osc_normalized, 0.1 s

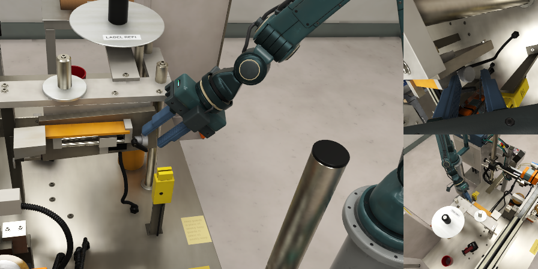R 390 -225 227, 64 -14 -75, -74 16 -66, 29. Camera 570 439 829, -28 -71 -65, -96 25 14

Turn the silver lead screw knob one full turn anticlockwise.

[-0.001, -0.005, -0.024, 0.000, 0.000, 0.000, 0.47]
